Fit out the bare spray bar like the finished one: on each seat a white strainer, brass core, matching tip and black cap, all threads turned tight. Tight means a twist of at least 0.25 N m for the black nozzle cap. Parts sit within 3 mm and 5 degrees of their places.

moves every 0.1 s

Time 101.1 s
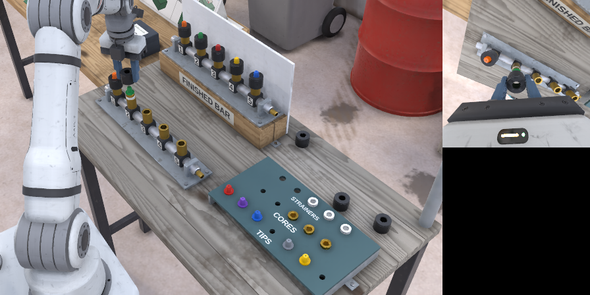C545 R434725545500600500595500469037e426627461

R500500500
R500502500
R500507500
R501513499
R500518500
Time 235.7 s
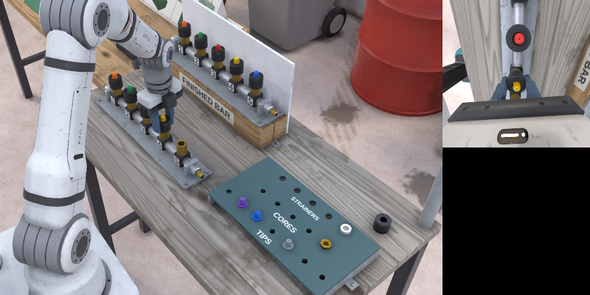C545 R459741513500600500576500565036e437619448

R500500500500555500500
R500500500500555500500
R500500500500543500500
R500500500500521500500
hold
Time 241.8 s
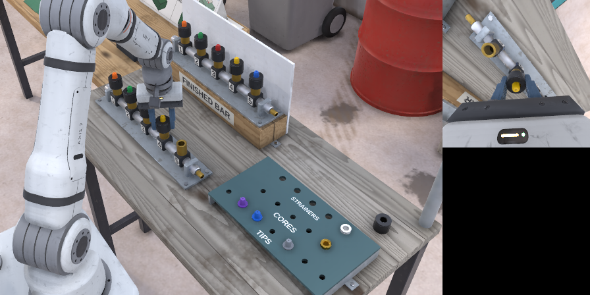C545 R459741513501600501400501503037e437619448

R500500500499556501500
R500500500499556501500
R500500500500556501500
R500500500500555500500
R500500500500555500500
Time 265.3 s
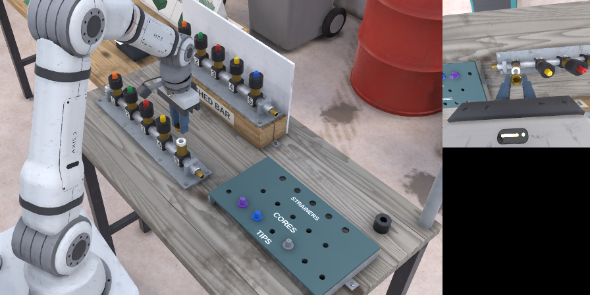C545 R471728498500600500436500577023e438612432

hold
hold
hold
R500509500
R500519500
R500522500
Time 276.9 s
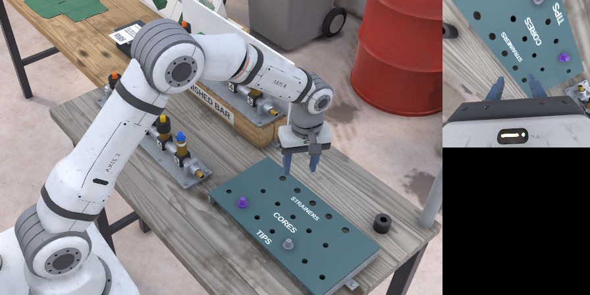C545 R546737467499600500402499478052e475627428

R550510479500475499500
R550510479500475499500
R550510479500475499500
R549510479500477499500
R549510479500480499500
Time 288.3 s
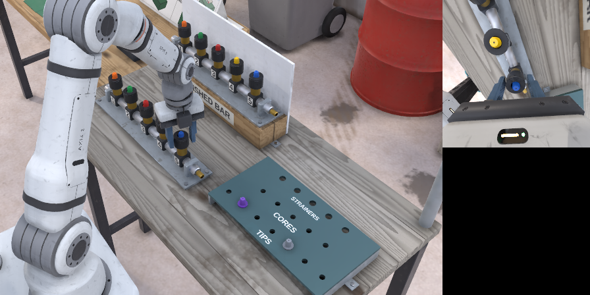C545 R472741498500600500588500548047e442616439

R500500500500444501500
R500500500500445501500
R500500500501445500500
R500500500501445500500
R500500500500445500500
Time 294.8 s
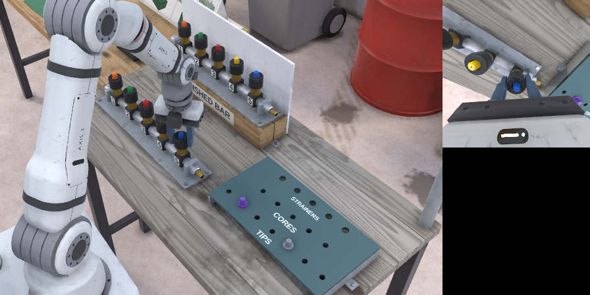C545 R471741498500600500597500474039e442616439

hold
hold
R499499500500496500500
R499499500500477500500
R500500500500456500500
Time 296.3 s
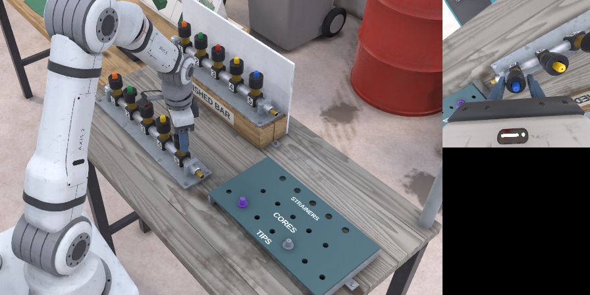C545 R472741498500600500462500593047e442616440

R500500499501444500500
R500500499501445500500
R500499500500445500500
R500499501500444500500
R500500500500444500500
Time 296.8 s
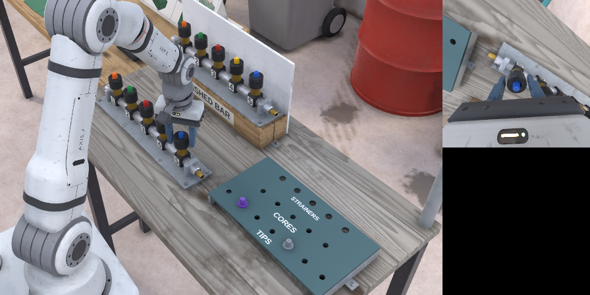C545 R472741498500600500401500514047e442616439

R500500499500445500500
R500500500500445500500
R500500500500445500500
R500500500501445500500
R500500500501444500500
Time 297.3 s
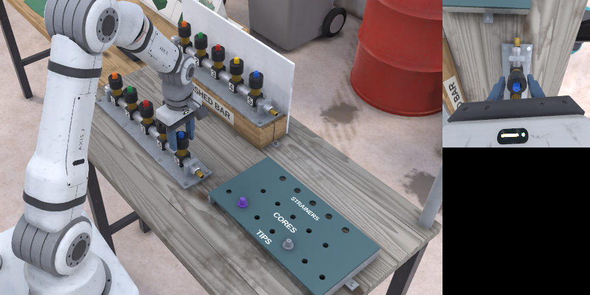C545 R472741498500600500438500422047e442616439

R500499500500444500500
R500499500500445500500
R500500500500445500500
R500500500500445500500
R499500500500444500500
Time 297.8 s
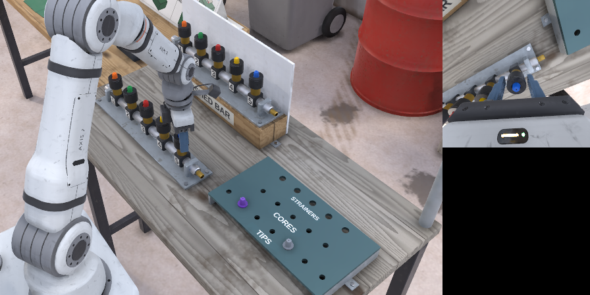C545 R472741498500600500537500407047e442616440

R500500500501448500500
R500500500501468500500
R500499500500489500500
hold
R500500500500500500460
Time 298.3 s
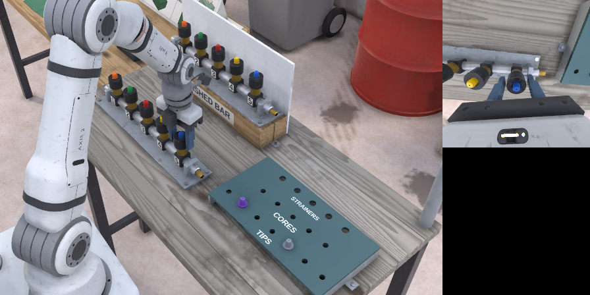C545 R471741498500600500577500436047e442616439

R500500499500500500460
R500500500500500500460
R500500500500500500462
R500500500500504500500
R500500500500523500500
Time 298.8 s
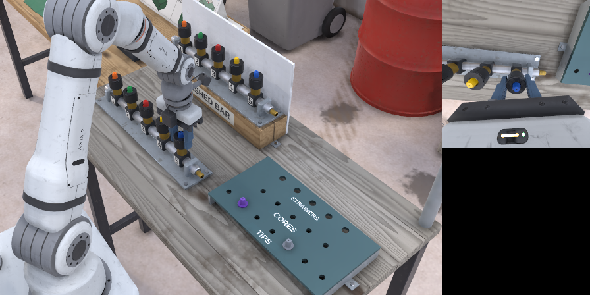C545 R471741498500600500575500434037e442616439

R500500500500544500500
R500500500500554500500
R500500500500556500500
R500500500500556500500
R500500500500555500500
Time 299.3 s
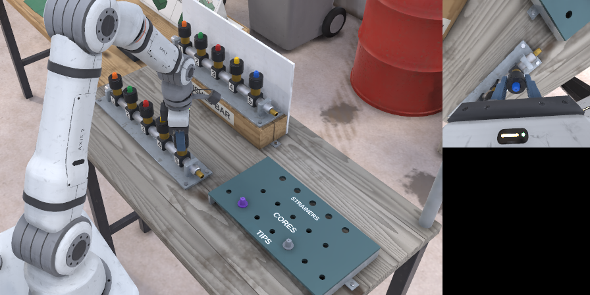C545 R472741498500600500491500400037e442616439

R500500500500555500500
R500500501500556500500
R500500501499556500500
R500500501499555500500
R500500501500555500500
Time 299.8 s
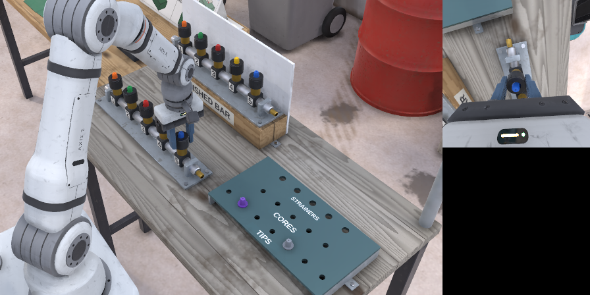C545 R471741498500600500410500457037e442616439

R500500501500556500500
R501500501500556500500
R501500501500555500500
R501500501500555500500
R501500501500556500500
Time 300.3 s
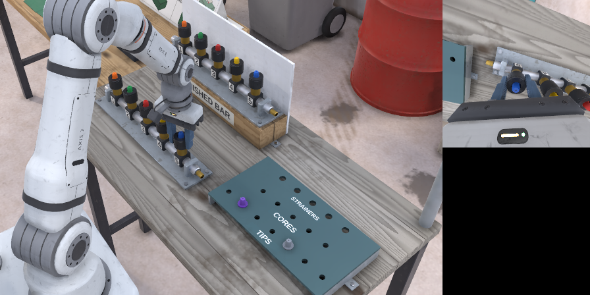C545 R471741498500600500418500557037e442616439

R501500501500556500500
R501500501500555500500
R501500501500555501500
R502500501500556501500
R502500500500556500500
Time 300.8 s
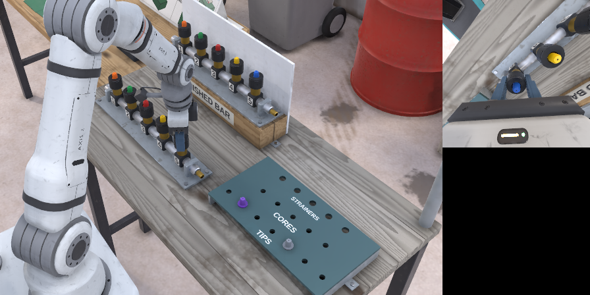C545 R471741498500600500508500600037e442616439

R502500500499555500500
R502500500499555500500
R502500500499556500500
R501500500499556500500
R501500500499555500500
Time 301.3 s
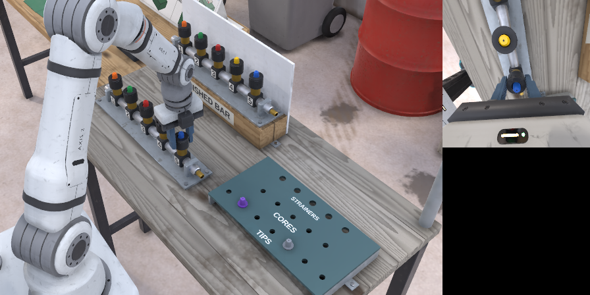C545 R471742498500600500590500543037e442616440

R501500500499555500500
R501500500500552500500
R501500500500533500500
hold
hold
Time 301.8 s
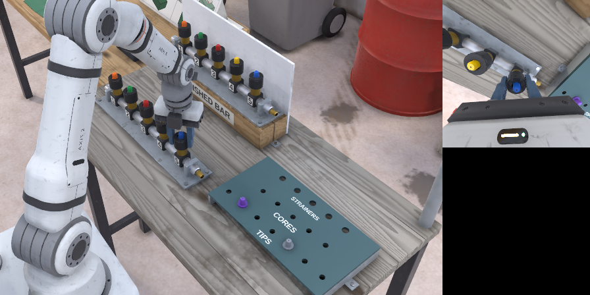C545 R471742498500600500597500475037e442616440

hold
R501500500500500500510
hold
hold
hold
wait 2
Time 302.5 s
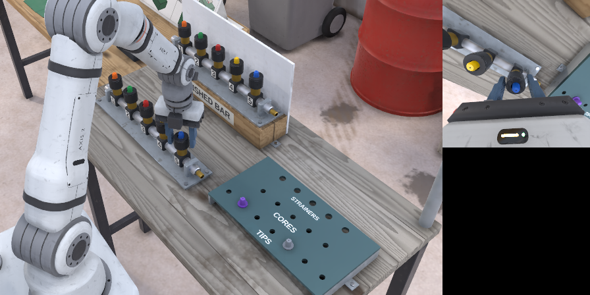C545 R472742498500600500597500475047e442616440

R499500499500488501500
R499500499500466501500
R500499500500451500500
R500499500500447500500
R500500500500447500500
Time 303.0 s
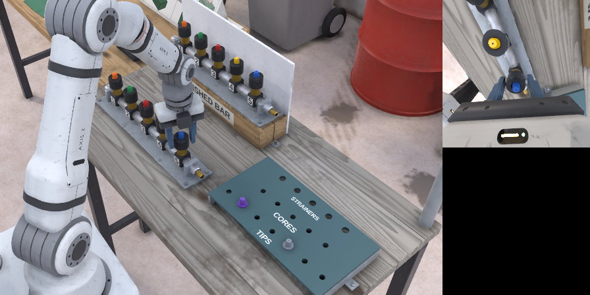C545 R471741498500600500589500546047e442616440

R500500500500447500500
R500500500501447500500
R500500500501447500500
R500500500500447500500
R500500500500446500500
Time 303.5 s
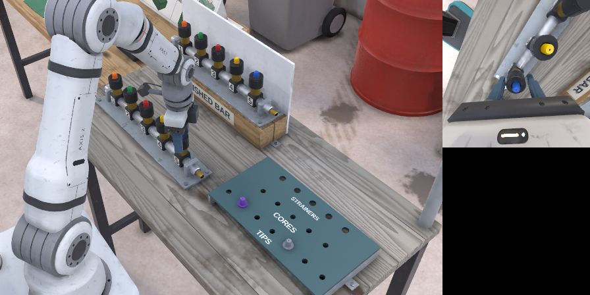C545 R471742498500600500510500600047e442616440

R500500500500446500500
R500499500500447500500
R500499500500459500500
R500500500500480500500
hold
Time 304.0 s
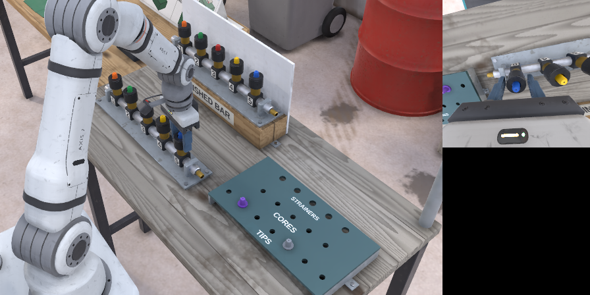C545 R472742498500600500445500583047e442616440

hold
R500500500500500500460
R500500500500500500460
R500499500500500500460
hold
R500500500500500500463
hold
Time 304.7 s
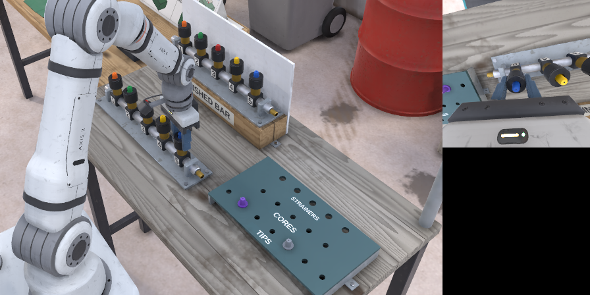C545 R472742498500600500445500583037e442616440

R500500500500511500500
R500500500500530500500
R500500500500543500500
R500500500500547500500
R500500500500548500500
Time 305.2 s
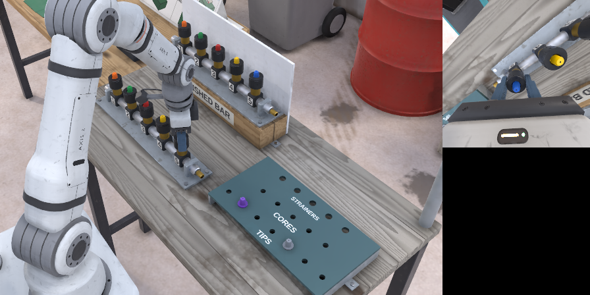C545 R472742498500600500497500600037e442616440

R500500500500548500500
R500500501500547500500
R500500501500547500500
R500500501500542500500
R500500501500533500500
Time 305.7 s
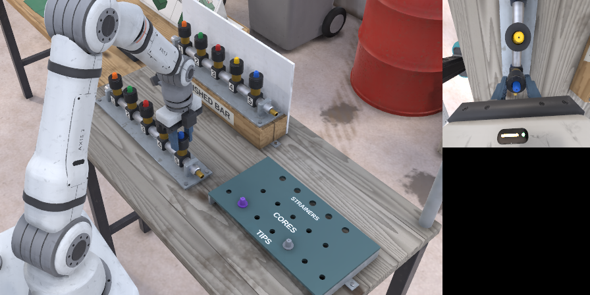C545 R472742498500600500574500567037e442616440

R500500501500524500500
R500500501500517500500
R500500501500512500500
hold
hold
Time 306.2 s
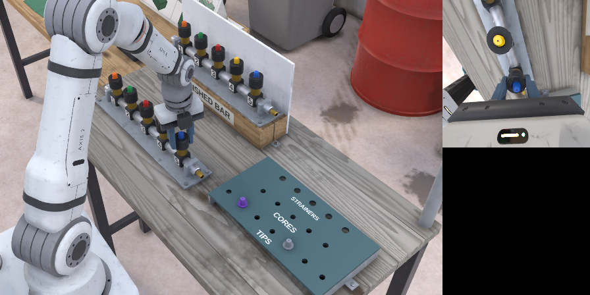C545 R471742498500600500590500544036e442616440

hold
R501500501500501500511
hold
hold
hold
hold
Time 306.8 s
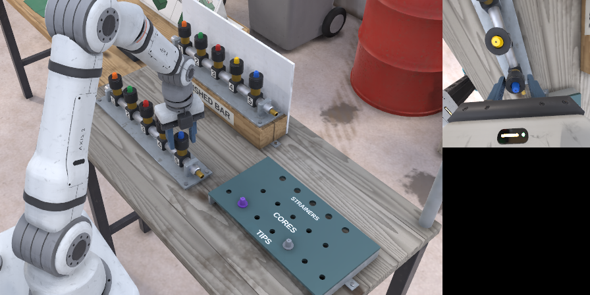C545 R472742498500600500590500543047e442616440

hold
hold
hold
R499488500
R499474499500500500523
R497462497
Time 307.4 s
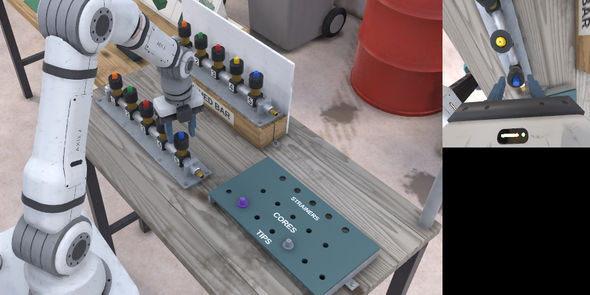C545 R471734498500600500590499543048e440614436

R493456494
R485457488
R479462483
R480476484
R486489489
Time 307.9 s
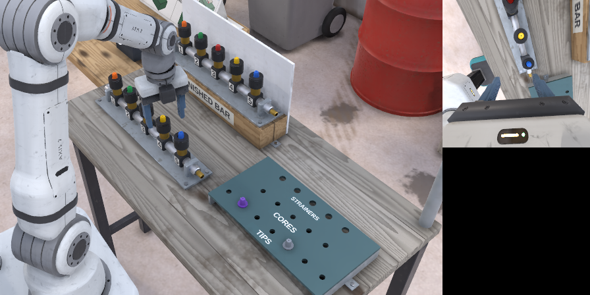C545 R463716491501600501590499543070e430607420

R493497495499500501500
hold
hold
hold
hold
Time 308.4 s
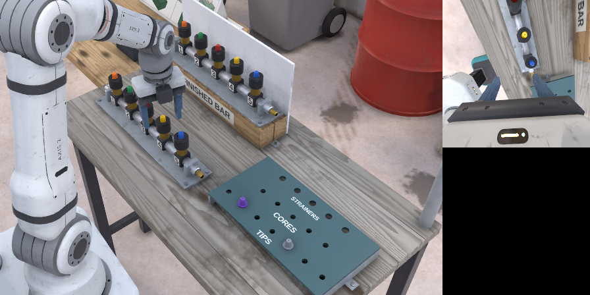C545 R462715490500600500590500543070e429606418

R500500499
hold
R500500500
hold
hold
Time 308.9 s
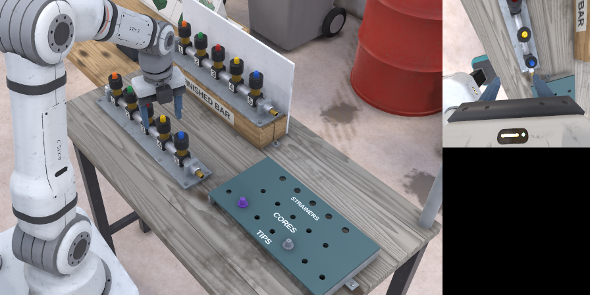C545 R462715490500600500590500543070e429606418

done
